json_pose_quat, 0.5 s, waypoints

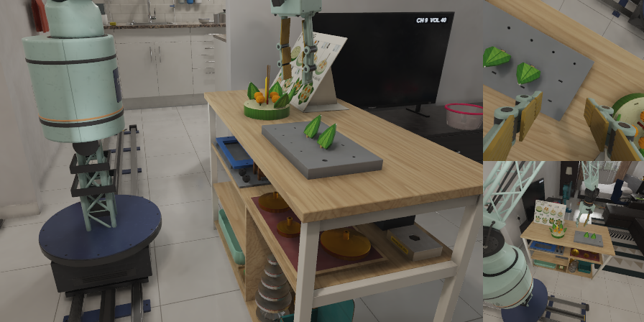R 659 -451 933, 9 4 -100, -35 94 0, 73. Camera 218 -1436 1119, 25 88 -40, 96 -27 0
{"arm": {"position": [0.659, -0.451, 0.933], "rotation": [0.047, -0.177, 0.983, 0.010], "gripper": 0.073}}

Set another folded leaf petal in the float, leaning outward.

{"arm": {"position": [0.665, -0.535, 0.886], "rotation": [0.037, -0.016, 0.999, 0.001]}}
